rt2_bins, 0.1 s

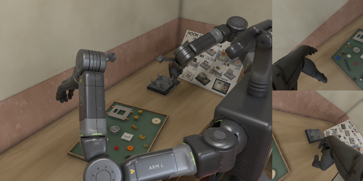R 438 -223 169, 0 0 -100, 70 -71 0, 14, tips 17 26 106, 17 68 108, 6 44 75, -10 41 66, -21 39 59. L 480 327 327, 0 1 -100, -100 0 0, 96, tips 15 12 123, 21 -106 124, 4 -106 125, -13 -107 122, -28 -104 102. Base. Camera -123 754 845, 53 -65 -55, -78 -63 -1

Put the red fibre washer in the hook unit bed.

0 128 129 128 128 128 128 217 128 128 128 128 128 128 128 128 128 128 128 128 128 128 128 128 129 128 128 128 128 0 128 128 128 128 128 128 128 128 128 128 128 128 128 128 128 129 147 128
